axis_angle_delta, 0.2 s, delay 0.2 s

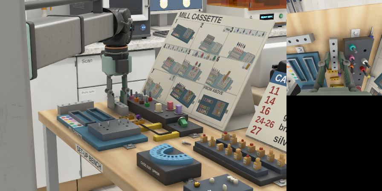R 637 -616 29, 0 0 -100, -6 -100 0, 26. Camera -529 -24 390, 84 -49 -25, -50 -86 -1

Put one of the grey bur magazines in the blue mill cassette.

position: 0.0 0.0 0.0; gripper: 1.3
